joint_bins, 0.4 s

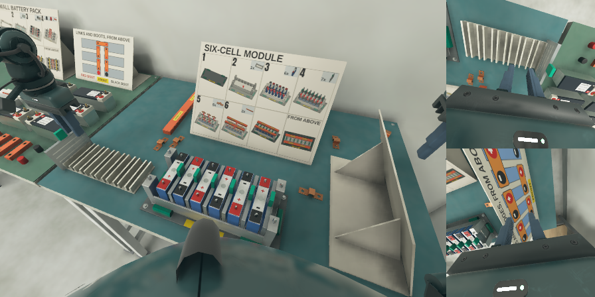R joints 97 93 -75 124 -78 108 -117, 302 -400 232, 0 0 -100, -49 -87 0, 33. L joints 112 50 -123 78 -72 77 -2, 532 356 143, 1 -1 -100, 42 91 -1, 26. Torso joints 405. Base. Head -5 47. Camera 109 -6 492, 68 -6 -73, -8 -100 0

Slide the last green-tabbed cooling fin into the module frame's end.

128 128 128 128 129 129 128 76 114 121 131 70 137 136 79 61 127 128 128 128 128 128
